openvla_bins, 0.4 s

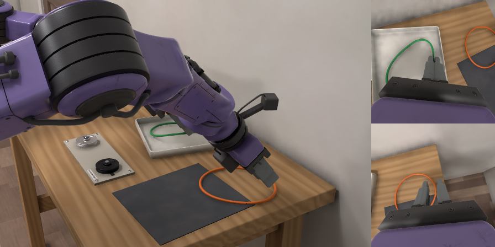R 147 95 870, 55 58 59, 46 38 -80, 22. L 11 9 1086, 62 71 33, -1 42 -91, 3. Camera 522, -1 -90 -43

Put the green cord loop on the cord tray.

128 128 128 128 128 128 60 128 140 132 128 128 128 50
